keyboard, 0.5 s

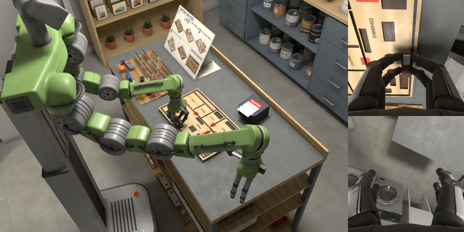R 163 1055 638, 0 100 0, 61 0 79, 126, tips 18 -74 147, 18 74 147, -18 74 147, -18 -74 147. L -101 1291 1177, 0 100 -1, -86 0 -52, 15, tips 18 15 146, 18 -15 146, -18 -15 146, -18 15 146. Base. Camera 1353, -7 73 68, 100 10 0

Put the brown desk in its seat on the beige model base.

L> a1 f2 w1 x14
